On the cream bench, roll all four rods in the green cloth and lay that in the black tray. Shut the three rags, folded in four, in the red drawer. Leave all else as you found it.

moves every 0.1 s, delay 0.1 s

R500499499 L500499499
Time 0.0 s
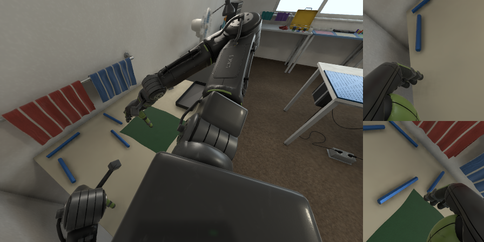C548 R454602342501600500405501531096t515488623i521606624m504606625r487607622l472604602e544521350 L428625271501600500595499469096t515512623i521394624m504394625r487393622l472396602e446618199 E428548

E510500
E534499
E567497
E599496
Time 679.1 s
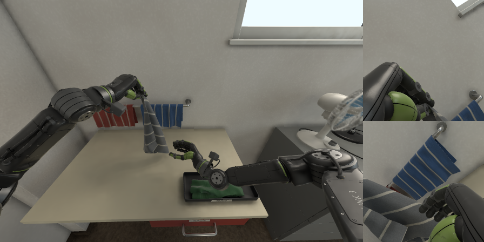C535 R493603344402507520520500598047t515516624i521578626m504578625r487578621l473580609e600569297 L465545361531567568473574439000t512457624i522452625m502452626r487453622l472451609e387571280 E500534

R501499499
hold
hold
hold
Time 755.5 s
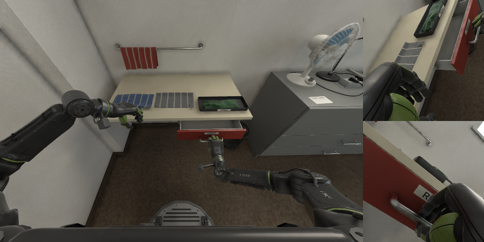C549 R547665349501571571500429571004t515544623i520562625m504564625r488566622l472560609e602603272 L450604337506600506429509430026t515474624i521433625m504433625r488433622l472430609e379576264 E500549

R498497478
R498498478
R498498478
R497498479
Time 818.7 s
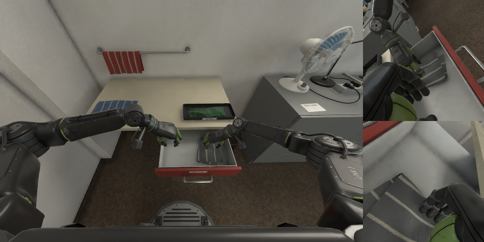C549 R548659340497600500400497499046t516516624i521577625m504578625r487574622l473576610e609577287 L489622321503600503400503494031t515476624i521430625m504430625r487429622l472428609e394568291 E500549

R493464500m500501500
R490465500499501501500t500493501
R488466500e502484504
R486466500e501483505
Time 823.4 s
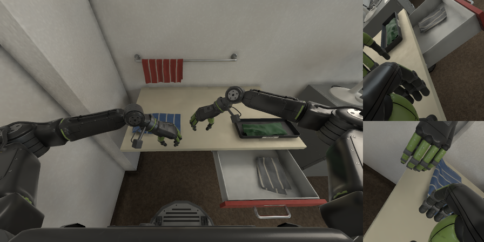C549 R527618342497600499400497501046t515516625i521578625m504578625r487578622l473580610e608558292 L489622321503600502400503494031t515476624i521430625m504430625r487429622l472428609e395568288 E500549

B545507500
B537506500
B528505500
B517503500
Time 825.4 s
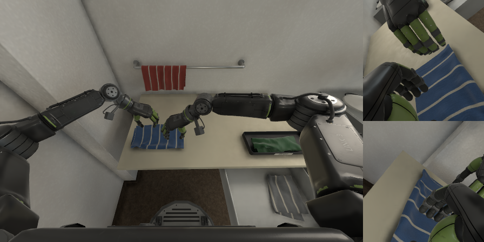C549 R493617328497600500400497502046t515516625i521578625m504578625r487578622l473580610e590555307 L459617347504600501400504495047t515484624i521423625m504422625r487422622l472420609e390566287 E500549

R495500496 L495499503
hold
hold
hold
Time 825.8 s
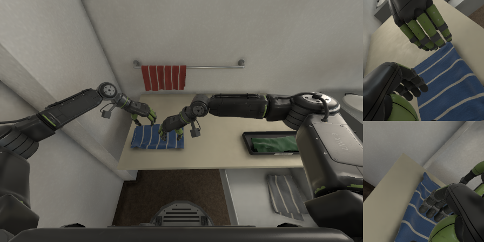C549 R491618327497600500400497502046t515516625i521578625m504578625r487578622l473580610e587555308 L457618348504600501400504495047t515484624i521423625m504422625r487422622l472420609e390566287 E500549

hold
L502498499
hold
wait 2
R499499500t500501500i500498500m500499500r500498500l500499500 L502500501499500500500t500496500i500501500r500502500l500501500
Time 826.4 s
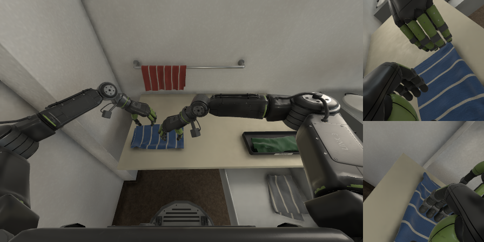C549 R491618327497600500400497502046t515516625i521578625m504578625r487578622l473580610e587555308 L457617348503600501400503495047t515484624i521423625m504422625r487422622l472420609e390566287 E500549

R495501501501500500500 L504502503499501500500t500492499i500503500m500501500
R491503502 L505504505t500497500i500501500m500500501
R488505503501499500500 L506506507499501501500t500502500m500501500e510501509
R486507503502499500500 L508509508499501501500e513501512
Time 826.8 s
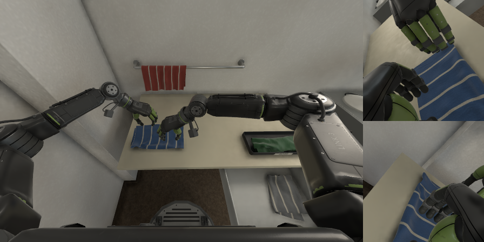C549 R488618328497600501400497502044t515517625i521576625m504577625r487577622l473579610e585556309 L458619350504600500400504496040t515479624i521424625m504423625r487423622l472421609e392566289 E500549

R484508503502499500500 L509510509499502500500
R484510503501499500500 L509511508m500501500
R484511504501499500500 L510511506500501500500
R485511503 L510512505
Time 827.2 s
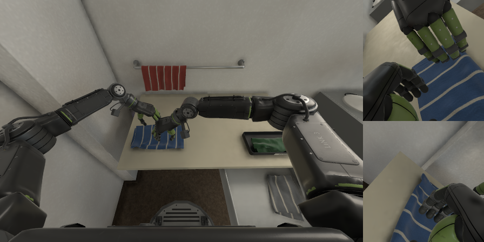C549 R482623330497600502400497500044t515517625i521576625m504577625r487576622l473579610e578558311 L461624354503600498400503498044t515482624i521424625m504423625r487423622l472421609e398568293 E500549

R486512502 L510513503500500501500
R486513502501500501500 L511513501
R486513502e482508502 L511513501
R488514501 L509514501
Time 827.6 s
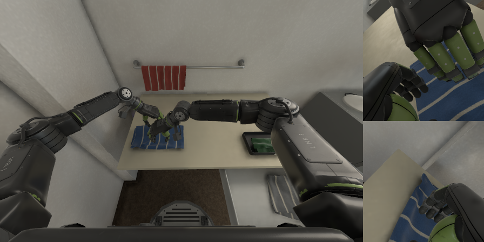C549 R475628332497600503400497499044t515517625i521576625m504577625r487576622l473579610e570563312 L466630355502600498400502499044t515483624i521424625m504424625r487423622l472421609e402571296 E500549

R490515501 L507514500
R495515500 L504514499
R499514499 L502512499
R501511499 L501508499
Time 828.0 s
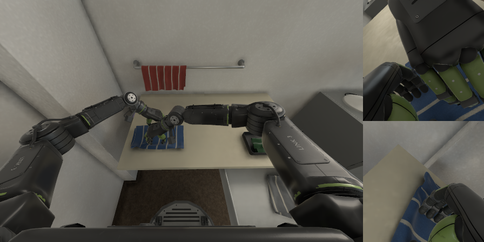C549 R470636332497600503400497499044t515517625i521576625m504577625r487576622l473579610e565567311 L468636356502600498400502499044t515483624i521424625m504424625r487423622l472421609e406574297 E500549

R500507499 L501505499
R500503499 L501502499
R501502499
hold
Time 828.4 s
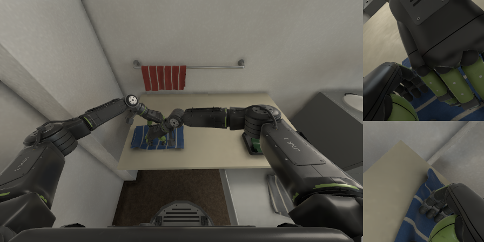C549 R470639333497600504400497499045t515516625i521576625m504577625r487576622l473579610e564569311 L468639356502600498400502499044t515483624i521424625m504424625r487423622l472421609e406576297 E500549

hold
Rt500505500i500495500m500496500r500494500l500497500 Lt500495500i500504500m500505500r500505500l500506500
hold
Rm500495500r500494500l500497500 Li500504500r500505500l500506500
Rt500506500i500495500m500496500r500494500l500497500 Lt500496500i500504500m500505500r500505500l500505500
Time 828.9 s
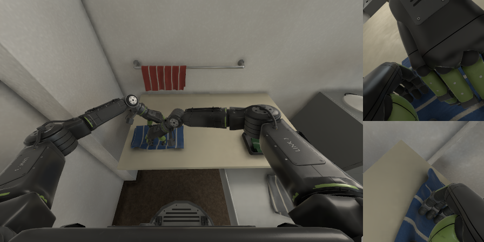C549 R470639333497600504400497499041t515517625i521572625m504574625r487572622l473577610e564569312 L468639356502600498400502499040t515481624i521426625m504427625r487427622l472425609e406576297 E500549

Rm500496500r500494500l500497500 Lt500496500i500504500r500505500l500505500
Ri500495500m500496500r500494500l500497500 Lt500496500i500504500m500505500r500505500l500505500
Rt500507499i500495500m500496500r500494500l500496500 Lt500495500i500504500m500505500r500505500l500505500
Ri500495500m500496500r500494500 Lt500495500i500504500m500505500r500505500l500505500
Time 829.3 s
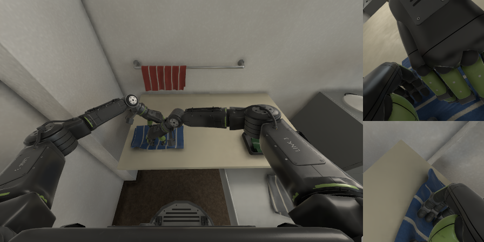C549 R470639333497600504400497499034t515519625i521567625m504569625r487565622l473574610e564569312 L468639356502600498400502499033t515479624i521431625m504432625r487433622l472431609e406576297 E500549

Rt500507499i500495500m500496500r500494499l500496500 Lt500494500i500504500m500505500r500505500l500505500
Rt500506500i500495500m500496500r500494499l500496500 Lt500494500i500504500m500505500r500506500l500505500
Ri500495500m500496500r500494500l500495500 Lt500494500i500504500m500505500r500506500l500505500
Rt500505500i500495500m500496500r500495500l500495500 L501501499t500493499i500504500m500505500r500506500l501505500
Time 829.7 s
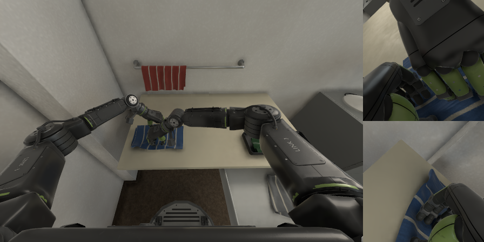C549 R470639333497600504400497499025t515523624i521561625m504564625r487558621l473569610e564569311 L468639356502600498400502499024t515476625i521436625m504439625r487439622l472437609e406576297 E500549

Rt500507500i500495500m500496500r500495500l500495500 Lt500493499i500504500m500505500r500506500l501505500
Rt500507500i500495500m500495500r500494500l500494500 Lt500493499i500504500m500505500r500506500l500505500
Rt501503500i500494500m500495500r500495500l500494500 Lt500494500i500504500m500505500r500506500l500505500
Ri500494499m500495500r500495500l500494500 Lt500495500i500504500m500505500r500506500l500505500
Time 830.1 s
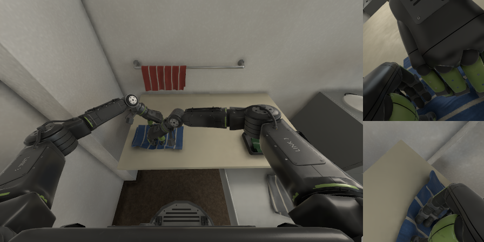C549 R470639333497600504400497499017t514526625i521556626m504559625r487552622l472563610e564569312 L468639356502600498400502499014t515471624i521441625m504444625r487446622l473443609e406576297 E500549

Ri500493499m500495500l500494500 Lt500494500i500504500m500505500r500505500l500505500
Ri500494499m500495500l500494500 Lt500493500i500505500m500506500l500505500
Rm500495500l500494500 Lt500492500i500505500m500505500
Rm500495500l500494499 Lt500497499i500505500
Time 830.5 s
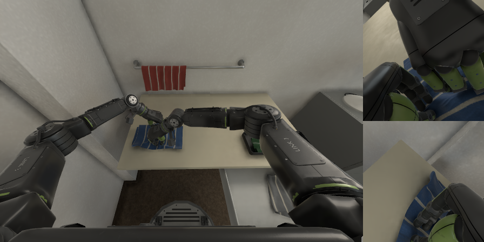C549 R470639333497600504400497499010t515526625i521549625m504553625r487547622l472555610e564569312 L468639356502600498400502499005t515468625i521445625m504450626r487453622l472450609e406576297 E500549

Rm500495500 Lt500497499i500505500
Rt501515497i500496499m500498499 Li500505499
Rt502525493i499491496m501497497 Lt501485496i499504498m501504498
Rt503531489i498487494m501496496 Lt502475492i499507496m501506497
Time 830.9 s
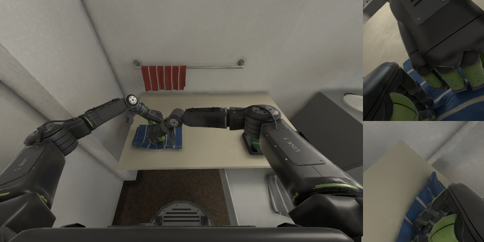C549 R470639333497600504400497499005t515527625i521547624m504547625r487547622l472549609e564569311 L468639356502600498400502499001t515468625i521451625m504452626r487453622l472451609e406576297 E500549

Rm501495498 Lt503468488i499511495m501508496
Rt504521492 Li499512494
hold
Rt505520492m500496498 Li496513494
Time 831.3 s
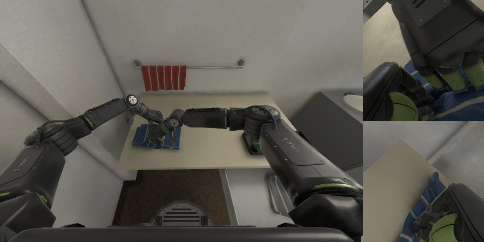C549 R470639333497600504400497499000t513539622i522544623m505546624r487547622l472549609e564569311 L468639356502600498400502499000t516461625i524450625m504454625r487453622l472451609e406576297 E500549

Rt505520492m500495498
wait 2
Rt504517493i498493496m500498498r500503500l500502501 Lt502478490i498511495m501503497r500497500l499497501
Rt502500499i500506501m499512501r500511501l498512502 Lt501496497i499496500m500489501r499486502l498488502
Rt501481502i500525502m499527502r498530502l499524502 Lt500516500i500479501m500477501r499476502l498476501
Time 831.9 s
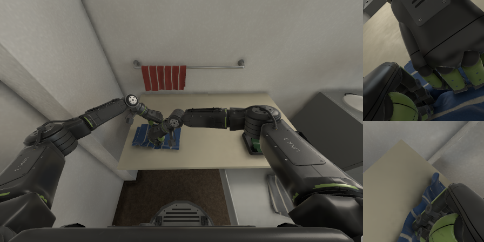C549 R470639333497600504400497499000t514540622i522545624m505546624r487548622l472550609e564569311 L468639356502600498400502499000t515461624i522448626m503453625r487452622l472450610e406576297 E500549

Rt501474502i501532502m500528502r499527500l500525500 Lt500525500i500478500m500468502r500472500l500475500
Rt501477502i500531501m500518500r501519499 Lt500526501i499479499m501473499r501481498
Rt501481501i497524498m500514499r502508498l502508499 Lt500519500i498480498m501480498l501491499
Rt501486500i497509498m500507499l502506499 Lt500512500i499491499m501487498r501496499l502494499
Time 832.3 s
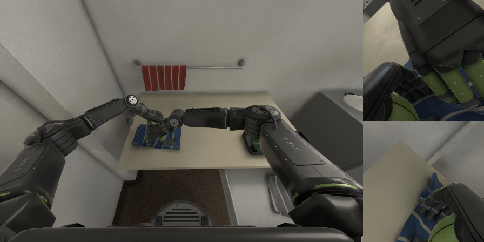C549 R470639333497600504400497499039t515521624i523577626m504573625r487576622l471576610e564569311 L469639356503600498400503499041t515481624i521426625m504423625r487423622l471424610e406576297 E500549

Rt501488500i499501500m500504500l501504499 Lt500510500i500496500m500496500
Rt501491500i501496501 Li500503501m500503501r500499500
Ri501496501 Lt500494500i500501501m500501501r500501500l500500499
Rt500504500i500499500r500497500l500497500 Lt501485499i500504500m500501500l500501500
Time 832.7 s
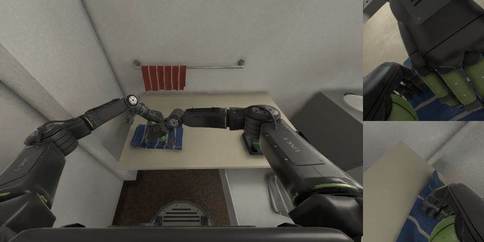C549 R470639333497600504400497499053t515512624i521580625m504579625r488579622l472581609e564569311 L469639356502600498400502499055t515489624i521420625m504418625r488421622l473419609e406576297 E500549

Rt500511500i500498500m500499500 Lt501477497i500507499m500502500
Rt501517499i500496500m500498500 Lt501477496i500508499m500504500
Lt501487498r500502500l500502500
Ri500496500m500497500r500498500l500498500 Lt500497500m500504500r500504500l500504500
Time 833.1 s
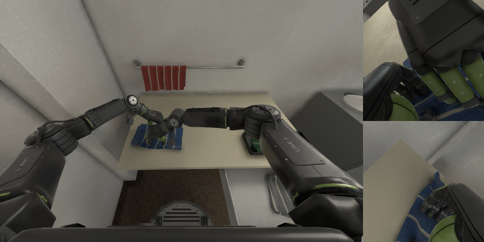C549 R470639333497600504400497499041t515521624i521577625m504577625r488576622l472578609e564569311 L468640356502600498400502499028t516466621i521427624m504420625r488422622l473420609e406576297 E500549

Rt500504500m500496500r500496500l500496500 Lt500503502r500505500l500505500
Rt500501500r500495500l500496500 Lt499505502i500499500r500504500
Rt500500501r500495500l500496500 Lt499505502i500499501r500503500l500503500
Rt500499500m500499500l500497500 Lt499504502r500503500
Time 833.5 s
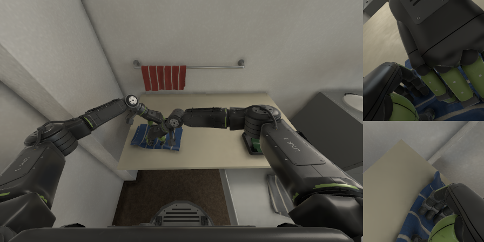C549 R470639333497600504400497499033t515526623i521574625m504573625r488572622l472574609e564569311 L468639356503600498400503499028t516467623i521428624m504422625r488427622l472425609e406576297 E500549

Lt500504501l500502500
Rt500490501i500503500m500505500r500508500l500508500 Lm500501501
Rt500487501i500504500r500509500 Lr500501500l500502500
R501502499t500486501 Lt500503501
Rt500487500
